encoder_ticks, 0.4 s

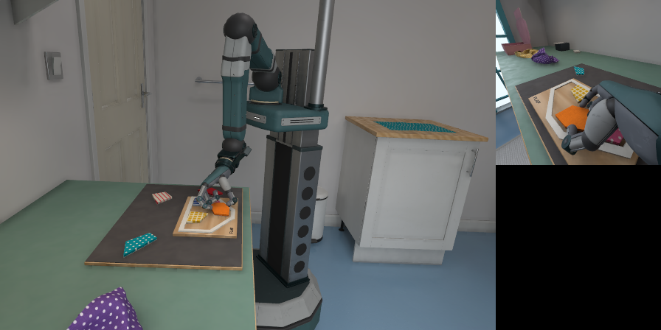R joints -42 59 124 -57 56, 417 366 25, 0 67 -74, 100 0 0, 27, tips 18 18 108, 17 76 108, 6 45 63. Torso joints 702. Base. Camera 789 1168 434, -47 -83 -29, -88 48 5
1575,2722,3461,1402,2689,27,18,18,108,17,76,108,6,45,63,702,0,0,2048

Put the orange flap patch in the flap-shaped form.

1566,2739,3461,1371,2716,12,18,22,107,18,72,107,7,45,63,701,0,0,2047
